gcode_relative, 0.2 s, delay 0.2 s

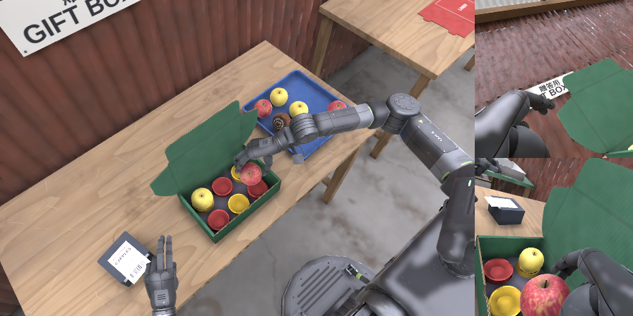R 536 90 956, -1 31 -95, 67 71 22, 68, tips 15 7 125, 23 94 127, 6 86 125, -10 43 56, -22 41 51. L 481 439 969, 78 -51 -37, -31 21 -93, 96, tips 15 12 123, 24 -105 124, 6 -106 125, -10 -40 67, -21 -39 60. Camera 177 418 1855, 41 -31 -86, -64 -77 -2

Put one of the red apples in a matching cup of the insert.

T1 G91 G1 X-4.3 Y46.8 Z-3.1 A0.0 B0.1 C0.5 S53.3
